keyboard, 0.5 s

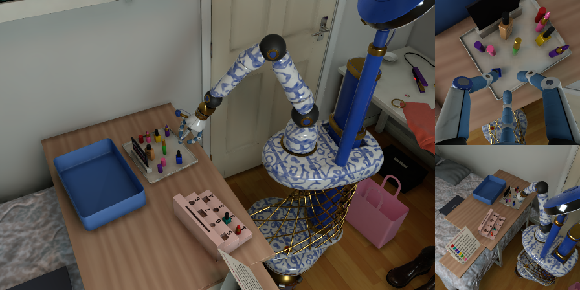R -130 1209 1301, -51 86 -3, 40 26 88, 38, tips 0 -27 146, 24 14 146, -24 14 147. Base. Camera 1326, 1 69 72, 100 -2 0

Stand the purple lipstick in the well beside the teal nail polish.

> a52 r2 w103 e7 l6
